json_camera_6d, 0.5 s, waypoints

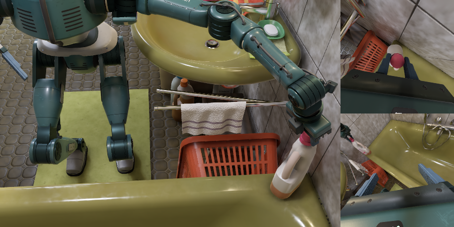R -386 -52 750, 63 76 18, -64 63 -44, 110. L 374 60 889, 36 51 78, 41 66 -63, 35. Camera 1444, 1 -70 -72
{"right": {"position": [-0.386, -0.052, 0.750], "rotation": [0.446, -0.167, -0.879, -0.636, 0.632, -0.443], "gripper": 0.110}, "left": {"position": [0.374, 0.060, 0.889], "rotation": [0.837, -0.547, -0.025, 0.413, 0.662, -0.625], "gripper": 0.035}}

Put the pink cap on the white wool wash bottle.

{"right": {"position": [-0.384, -0.051, 0.749], "rotation": [0.448, -0.165, -0.879, -0.636, 0.632, -0.443], "gripper": 0.110}, "left": {"position": [0.375, 0.073, 0.902], "rotation": [0.881, -0.467, -0.077, 0.307, 0.688, -0.657], "gripper": 0.001}}
